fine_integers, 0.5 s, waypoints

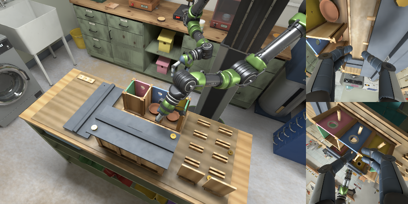R 343 -238 235, 69 -17 -71, -42 70 -58, 22, tips 0 -20 145, 12 19 147, -12 19 146. L 642 -161 253, -6 -34 -94, 98 15 -12, 21, tips 0 20 145, 12 -19 146, -12 -19 147. Base. Camera 1060 54 936, -53 -33 -78, -56 82 4
34341,-23837,23470,-8436,22803,-5685,2163,0,-1991,14516,1152,1898,14651,-1151,1866,14597,64226,-16144,25345,18960,22415,-4494,2145,0,1967,14508,1152,-1887,14641,-1151,-1889,14688,0,0,0

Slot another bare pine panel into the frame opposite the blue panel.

34364,-23838,23460,-8439,22810,-5693,2131,0,-2046,14514,1152,1835,14644,-1152,1877,14592,71057,591,24861,20199,23619,-3120,2132,0,1987,14506,1152,-1834,14631,-1151,-1899,14683,4,6,2
